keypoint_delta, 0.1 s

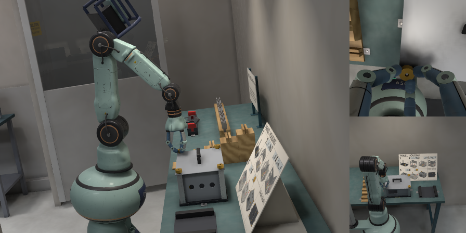R -64 626 1906, 0 100 0, -44 0 -90, 19, tips 0 -20 146, 14 10 146, -10 11 145. Base. Camera 1636, -3 24 97, 99 13 0

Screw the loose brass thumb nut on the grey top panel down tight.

R501500501502501505497501495t500496500i503502500m496501500
